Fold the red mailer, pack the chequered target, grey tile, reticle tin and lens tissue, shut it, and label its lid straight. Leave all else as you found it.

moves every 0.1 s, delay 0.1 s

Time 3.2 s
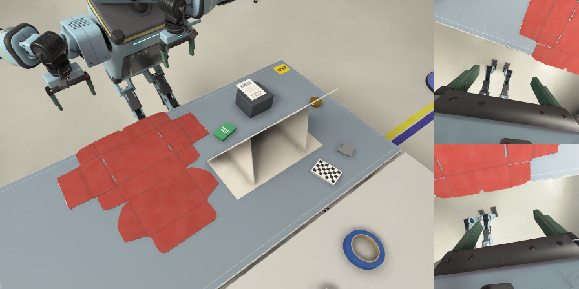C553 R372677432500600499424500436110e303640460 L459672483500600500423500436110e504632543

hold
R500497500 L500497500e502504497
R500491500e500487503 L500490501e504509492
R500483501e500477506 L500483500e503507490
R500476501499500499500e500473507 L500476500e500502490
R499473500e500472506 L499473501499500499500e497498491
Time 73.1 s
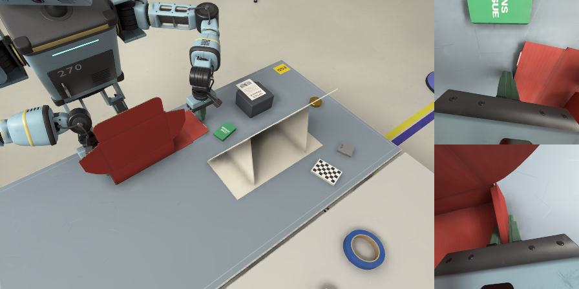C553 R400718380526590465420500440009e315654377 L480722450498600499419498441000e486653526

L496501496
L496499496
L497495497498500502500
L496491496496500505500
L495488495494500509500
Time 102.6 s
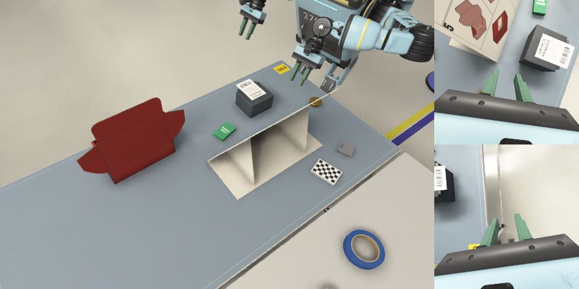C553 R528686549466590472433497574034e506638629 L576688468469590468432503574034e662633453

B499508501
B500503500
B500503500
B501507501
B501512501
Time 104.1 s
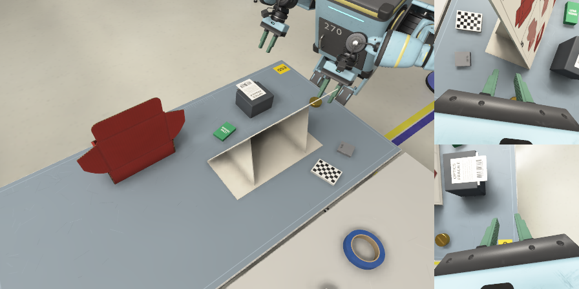C553 R549686523467590472431497573034e526638603 L599688444470590468431503572034e686633429

B502538503
B502538503
B502537503
B502536502
B502535502
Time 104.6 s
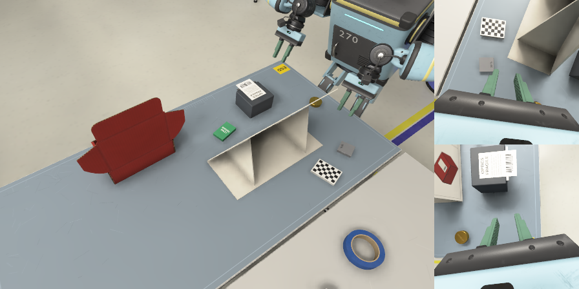C553 R563686505467590471431497572034e539638585 L614688427470590467430503572034e701633414

B502534502
B502532502
B502529502
B502526502
B501523502
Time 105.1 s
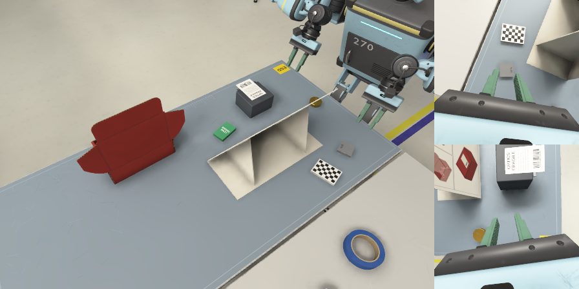C553 R575686490467590471430497571034e551638570 L627688412470590467430503571034e713633400

B501520502
B501516501
B501513501
B500509501
B500505500
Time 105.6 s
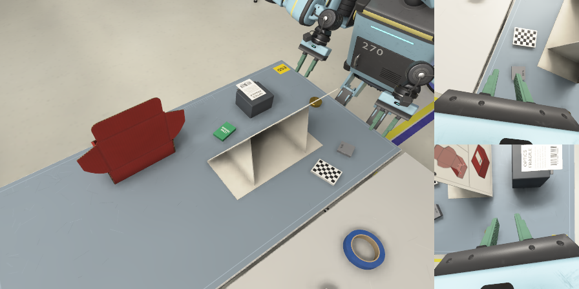C553 R582686483467590471430497571034e558638562 L634688405471590467429503571034e721633392

hold
hold
hold
hold
hold
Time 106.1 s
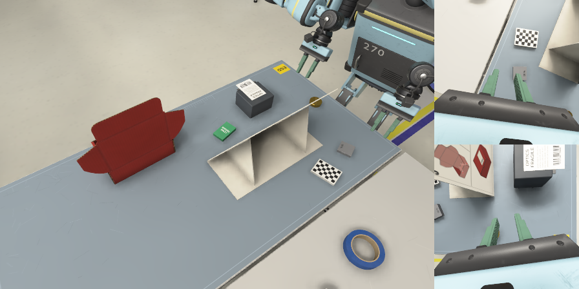C553 R583686481467590471430497571034e558638561 L635688404471590467429503571034e722633391

L486505493502499499540
L471511487503499498540
L460516483504499497540
L456517480505498497540e461508507
L456517480505498497540
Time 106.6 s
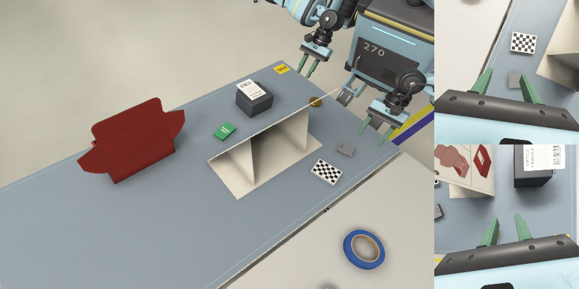C553 R583686481467590471430497571034e558638561 L624692399474592470428502570066e712636392

L458516481504498497529
L461514482504498497500
L466513484503499498500
L472511487502499499500
L478508490502499499500
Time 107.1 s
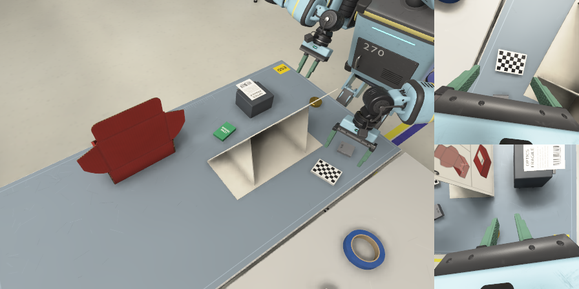C553 R583686481467590471430497571034e558639561 L602701388481595478426501567110e690642399

L487504495
hold
hold
hold
L500500499
